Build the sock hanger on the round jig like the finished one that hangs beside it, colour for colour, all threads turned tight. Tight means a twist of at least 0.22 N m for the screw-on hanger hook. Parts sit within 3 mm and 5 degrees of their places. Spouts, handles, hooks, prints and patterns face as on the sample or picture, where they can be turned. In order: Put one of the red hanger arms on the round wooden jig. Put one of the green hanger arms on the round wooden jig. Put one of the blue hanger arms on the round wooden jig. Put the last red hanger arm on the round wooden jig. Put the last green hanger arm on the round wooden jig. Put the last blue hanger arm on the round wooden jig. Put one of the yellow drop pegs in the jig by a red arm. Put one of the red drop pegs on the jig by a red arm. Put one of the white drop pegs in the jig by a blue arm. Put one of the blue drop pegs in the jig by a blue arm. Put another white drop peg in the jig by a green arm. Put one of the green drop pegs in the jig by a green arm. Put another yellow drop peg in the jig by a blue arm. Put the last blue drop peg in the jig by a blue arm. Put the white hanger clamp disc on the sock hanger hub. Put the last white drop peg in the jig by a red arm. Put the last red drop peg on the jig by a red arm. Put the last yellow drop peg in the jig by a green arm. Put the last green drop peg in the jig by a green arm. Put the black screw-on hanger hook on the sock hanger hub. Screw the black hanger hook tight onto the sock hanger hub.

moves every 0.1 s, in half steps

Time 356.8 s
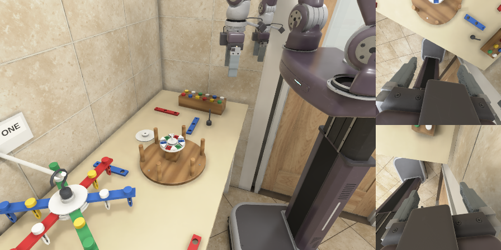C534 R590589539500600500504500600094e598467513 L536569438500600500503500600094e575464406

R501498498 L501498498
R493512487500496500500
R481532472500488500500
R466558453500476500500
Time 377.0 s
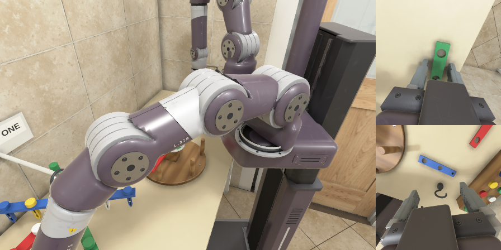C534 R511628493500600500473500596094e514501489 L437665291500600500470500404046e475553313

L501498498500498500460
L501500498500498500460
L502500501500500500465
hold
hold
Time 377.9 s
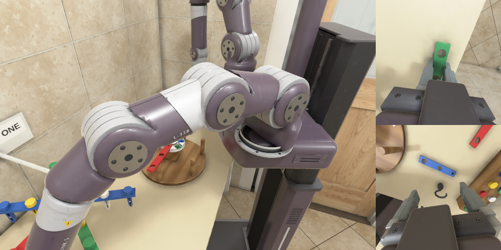C534 R511628493500600500473500596094e514501489 L438658291500600500466499406025e475548313

L501384503501536498500
L502368505503546499500
L504366513503554499500
L508372529501560498500
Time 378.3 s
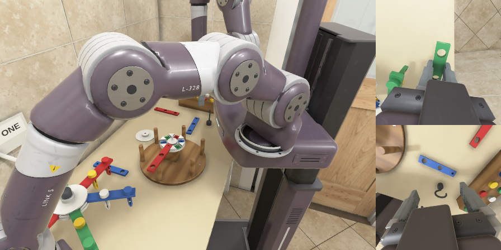C534 R511628493500600500473500596094e514501489 L438631293499600500435499424025e479525315

L509382548501562498500
L514400573501566498500
L518418595501570498500
L523442613501576498500
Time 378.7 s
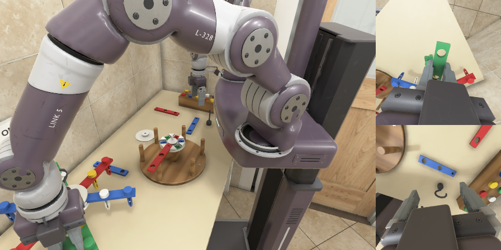C534 R511628493500600500473500596094e514501489 L441612310499600499407499464025e485506326

L526464624503580499500
L527486631504582497500
L526502633503584499500
L526510633503586499500
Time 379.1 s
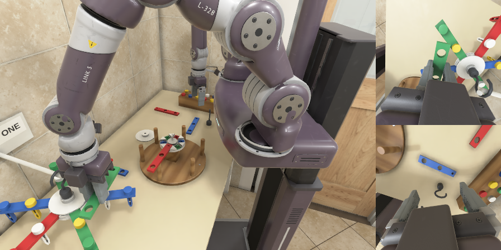C534 R511628493500600500473500596094e514501489 L446610338500600499403500524025e488498342

L527510631503588499500
L529510632503588499500e499496576
L528510634503588499500e500500579
L526512633503588499500e503506581
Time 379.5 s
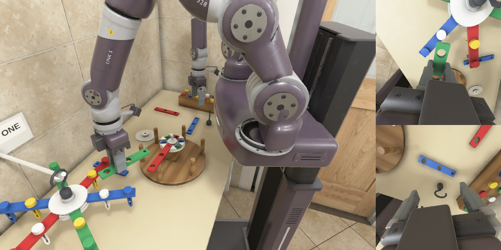C534 R511628493500600500473500596094e513500489 L450612362500600499431501572025e488496358

L527514631503586499500e509510579
L527512631503584499500e509514579
L528510634503584499500e511518580
L528510634503582499500e513522579
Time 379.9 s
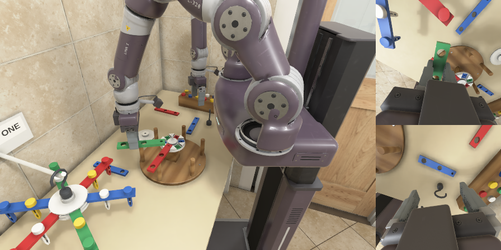C534 R511628493500600500473500596094e513501489 L456615394500600499494501600025e490499376

L526512633503578499500e514526577
L526514633503574499500e515532575
L527516631503570499500e518538574
L527520631503564499500e518544574
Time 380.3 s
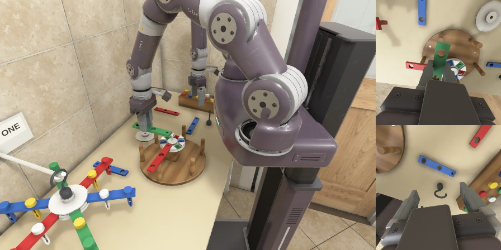C534 R511628493500600500473500596094e514501489 L461619422500600499545501589025e494506392

L526526628503560499500e516554574
L524540623503554499500e515566571
L523552609504546500500e512574565
L516554574504534500500
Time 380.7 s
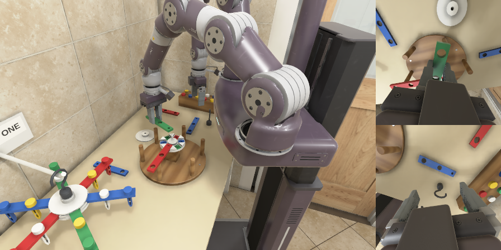C534 R511628493500600500473500596094e514500489 L466628446500600499574500567025e497519407

L508548536502522501500
L505528512502510501500
L503508504
hold
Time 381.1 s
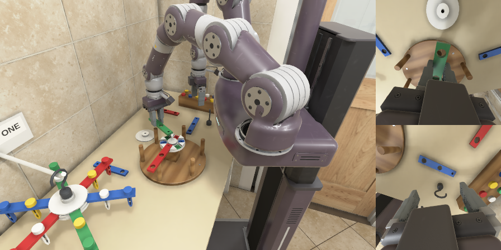C534 R511628493500600500473500596094e513500489 L466633449500600500578500562025e497526411

L503498499
hold
hold
L502498496
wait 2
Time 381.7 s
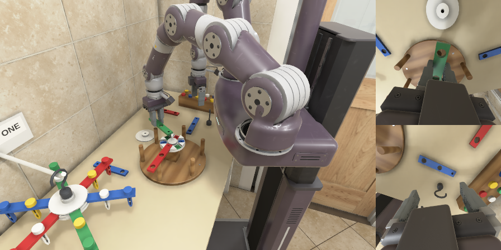C534 R511628493500600500473500596094e514500489 L466633449500600500578500562025e497526411

hold
L495510509500502500500
L489522517
L493526514
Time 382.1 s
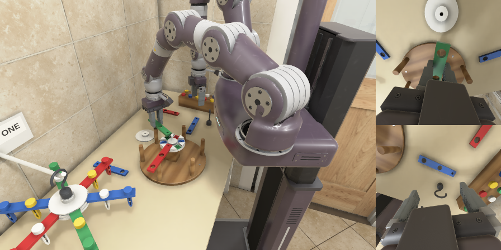C534 R511628493500600500473500596094e514500489 L465636451501600499579500562025e496530412

L497522505
L501518498
L504514497
L504508497
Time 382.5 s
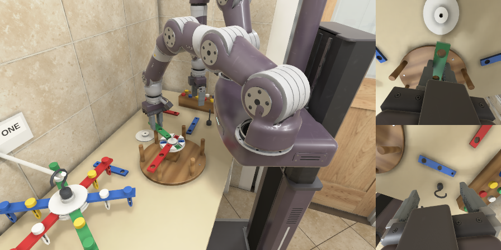C534 R511628493500600500473500596094e514500489 L465640452500600500579500562025e495534413

hold
hold
L502498496500500500513
hold
L501498498
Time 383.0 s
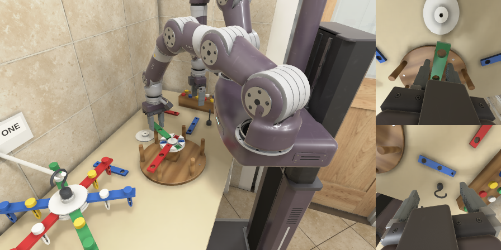C534 R511628493500600500473500596094e513501489 L465640452500600500579500562038e495534413

hold
hold
hold
R484500483500492500500 L503478495
R465502464500484500460 L503460486
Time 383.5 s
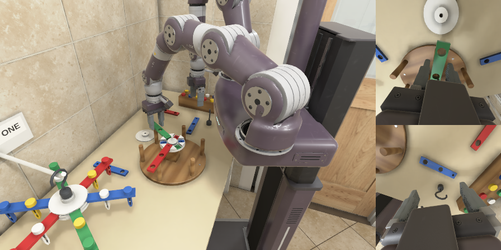C534 R508628491500600500469500595094e512501488 L465637452500600500579500562038e496533412

R440504442500470500460 L505460451
R420506427500454500460 L509468412
R410506417499442502488 L513476383500498500500
R407506414499434502500e426510421 L515484370500496500500e495462466
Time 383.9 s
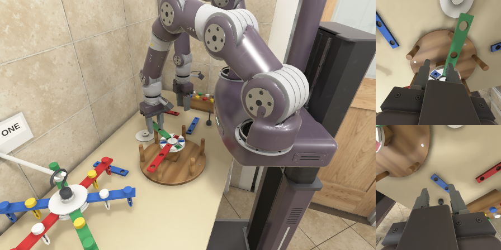C534 R491630475500600500438500579047e498502474 L466632432500600500578500562038e495519405

R406506416499428502500e458506456 L520486366e486446439
R408508417499422502500 L521486364500496500500
R409510415499418502500e447518423 L524486366498496499500
R410512413499414502500e455522425 L528488368498496499500
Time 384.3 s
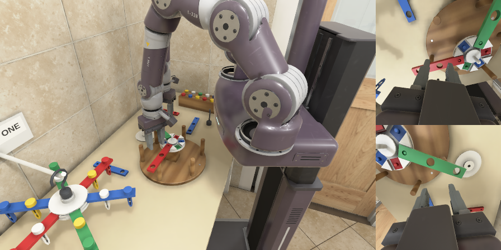C534 R471632458501600500405501532047e486505457 L470629404499600501577500564038e492508390

R408510412499412502500e465524428 L534488369498496499500
R404506412499412502500e470528435 L538486369498496499500
R406508411497412501500e471532438 L545488370498496499500
R405508413497414501500e471538442 L549488375498496499500
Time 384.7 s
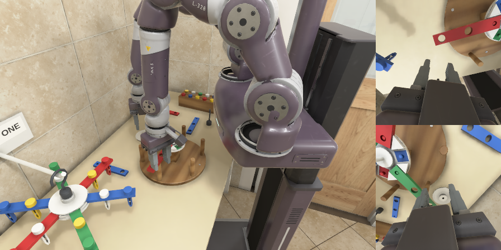C534 R451634439501600501405501469047e479511442 L478627377499600501575500567038e491502374

R403512414497416501500 L553488376498496499500
R404520415496420503500 L556488378498496499500
R408532417496426503500 L559486382501496498500
R412542421498432504500 L561486383498496499500e526486392
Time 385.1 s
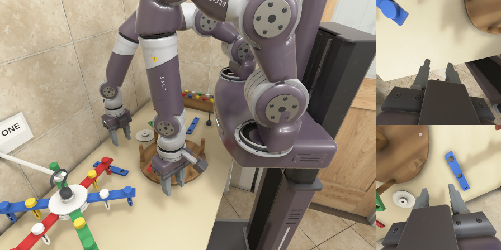C534 R431639421501600500436501423047e473524431 L490624351500600502573499569038e493498353

R427558436499442502500 L561486385e529488391
R444568451499454502500 L558488393498498499500e536490395
R468566470498468504500 L547492418498498499500
R484552487498480504500 L533494445
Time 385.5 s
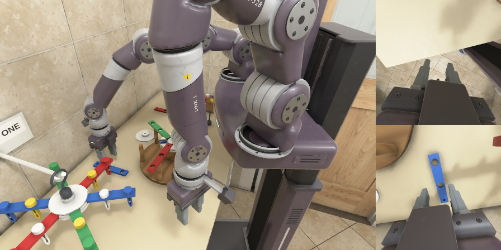C534 R421653412501600501462501407047e468545425 L501623330500600501572499570038e501496331

R496528498498490504500 L518496473
R499510502
R501500503
hold
